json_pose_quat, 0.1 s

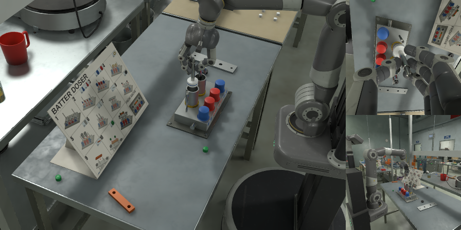R 502 36 1080, 15 0 -99, 99 -5 15, 9, tips 0 -15 175, 30 10 176, 0 17 179, -30 11 176. Base. Camera 352 1274 2017, 13 -71 -69, -98 -20 3
{"arm": {"position": [0.502, 0.036, 1.080], "rotation": [0.052, 0.722, 0.687, 0.056], "gripper": 0.009, "thumb": [0.000, -0.015, 0.175], "index": [0.030, 0.010, 0.176], "middle": [0.000, 0.017, 0.179], "ring": [-0.030, 0.011, 0.176]}, "base": [0.000, 0.000, 0.000]}

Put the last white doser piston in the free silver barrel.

{"arm": {"position": [0.502, 0.009, 1.057], "rotation": [0.056, 0.725, 0.684, 0.053], "gripper": 0.000, "thumb": [0.000, -0.008, 0.172], "middle": [0.000, 0.006, 0.175]}}
